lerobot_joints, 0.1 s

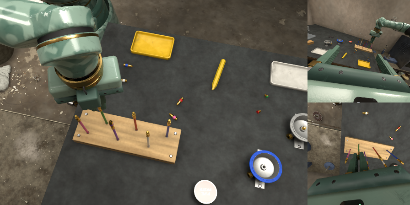R joints 128 26 -116 71 145 -100 95, 626 -197 136, 1 0 -100, 43 90 0, 7. L joints -5 61 36 139 119 -44 172, 454 257 240, 66 -74 -10, -74 -67 6, 110. Torso joints 205. Camera 861 -238 627, -32 24 -92, 60 80 0
{"right_j1.pos": 127.8, "right_j2.pos": 26.2, "right_j3.pos": -115.8, "right_j4.pos": 71.0, "right_j5.pos": 145.3, "right_j6.pos": -100.1, "right_j7.pos": 94.8, "right_grip.pos": 7, "left_j1.pos": -5.0, "left_j2.pos": 60.7, "left_j3.pos": 36.1, "left_j4.pos": 138.7, "left_j5.pos": 118.9, "left_j6.pos": -44.2, "left_j7.pos": 171.7, "left_grip.pos": 100, "t1.pos": 205.2}

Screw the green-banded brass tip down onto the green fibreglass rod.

{"right_j1.pos": 129.6, "right_j2.pos": 25.6, "right_j3.pos": -118.8, "right_j4.pos": 71.1, "right_j5.pos": 146.7, "right_j6.pos": -98.1, "right_j7.pos": 122.6, "right_grip.pos": 4, "left_j1.pos": -5.1, "left_j2.pos": 60.8, "left_j3.pos": 36.2, "left_j4.pos": 138.8, "left_j5.pos": 118.8, "left_j6.pos": -44.2, "left_j7.pos": 171.8, "left_grip.pos": 100, "t1.pos": 204.7}
